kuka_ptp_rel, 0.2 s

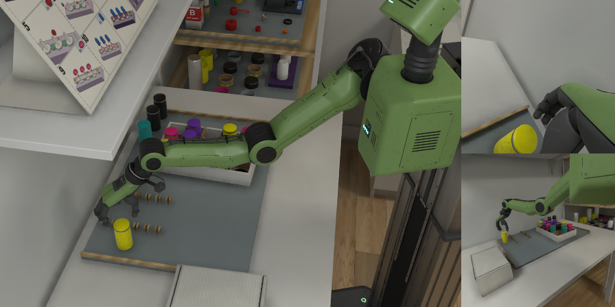R joints 48 -1 51 -62 -10, 729 -145 121, 1 -9 -100, 99 15 0, 59, tips 15 10 125, 24 84 126, 6 84 126, -10 40 66. Torso joints 748. Base. Camera 640 965 1293, -14 -74 -66, -98 19 0

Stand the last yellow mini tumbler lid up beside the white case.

PTP_REL {A1 0.30, A2 -0.16, A3 -0.89, A4 0.58, A5 0.01}
GRIP(59.6)
